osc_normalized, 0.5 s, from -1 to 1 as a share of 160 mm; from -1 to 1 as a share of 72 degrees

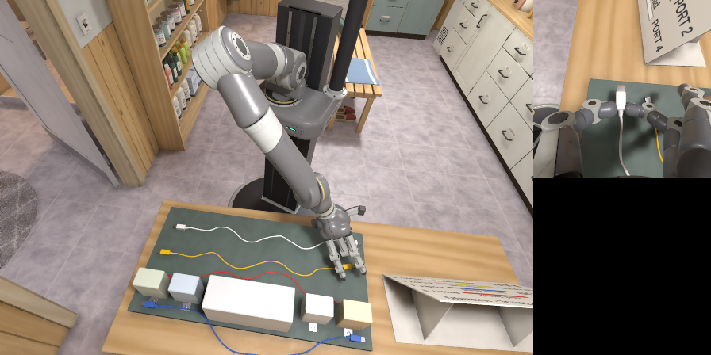R 351 423 63, -14 59 -80, 93 36 10, 10, tips 0 -19 157, 30 99 175, 0 14 159, -30 110 168. Base. Camera 850 355 886, -56 -28 -78, -49 87 4

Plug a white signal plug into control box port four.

[0.352, -0.559, 0.467, 0.003, 0.006, -0.368, 1.00, 0.000, 0.012, -0.005, 0.000, -0.027, 0.012, 0.000, -0.018, -0.010, 0.000, -0.073, 0.042, 0.000, 0.000, 0.000]
